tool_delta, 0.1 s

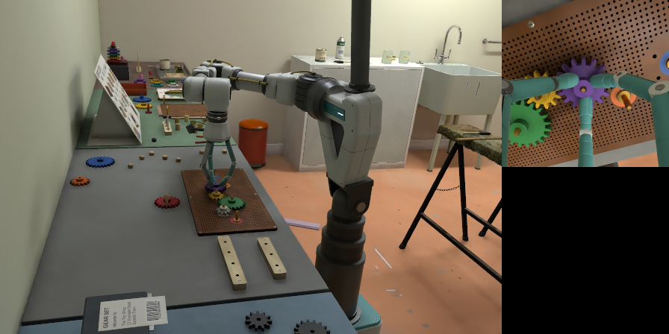R -77 586 1315, 0 100 0, 58 0 81, 17, tips 0 -15 199, 10 7 199, -15 9 199. Base. Camera 625, 2 37 93, 100 -6 0

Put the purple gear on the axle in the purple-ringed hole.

R500500506500500500485t500507498i490496497m511493496 B500500500
